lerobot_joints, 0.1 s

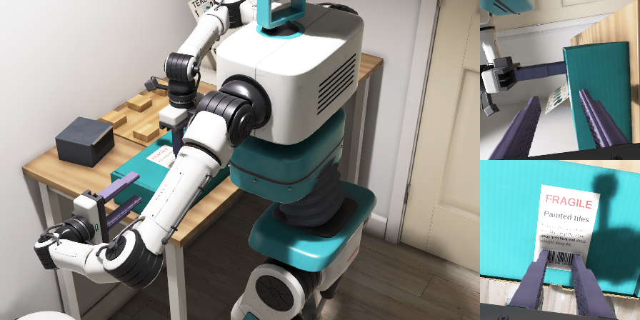R joints 86 6 -96 110 -96 86 -75, 304 39 106, 0 0 -100, -1 -100 0, 35. L joints 1 60 -28 87 -27 80 -26, 330 209 113, -1 -100 0, 0 0 -100, 58. Torso joints 369. Base. Camera -590 1180 1106, 44 -69 -57, -84 -54 0
{"right_j1.pos": 85.8, "right_j2.pos": 6.1, "right_j3.pos": -95.7, "right_j4.pos": 110.2, "right_j5.pos": -96.0, "right_j6.pos": 85.9, "right_j7.pos": -74.7, "right_grip.pos": 27, "left_j1.pos": 0.6, "left_j2.pos": 60.3, "left_j3.pos": -28.3, "left_j4.pos": 86.9, "left_j5.pos": -26.6, "left_j6.pos": 79.8, "left_j7.pos": -25.8, "left_grip.pos": 45, "t1.pos": 368.9, "forward.pos": 0.0, "left.pos": 0.0, "turn_left.pos": 0.0}

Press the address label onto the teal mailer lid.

{"right_j1.pos": 85.8, "right_j2.pos": 5.9, "right_j3.pos": -95.6, "right_j4.pos": 110.3, "right_j5.pos": -95.8, "right_j6.pos": 86.0, "right_j7.pos": -74.5, "right_grip.pos": 27, "left_j1.pos": 0.6, "left_j2.pos": 60.3, "left_j3.pos": -28.3, "left_j4.pos": 86.9, "left_j5.pos": -26.6, "left_j6.pos": 79.8, "left_j7.pos": -25.8, "left_grip.pos": 45, "t1.pos": 368.9, "forward.pos": 0.0, "left.pos": 0.0, "turn_left.pos": 0.0}
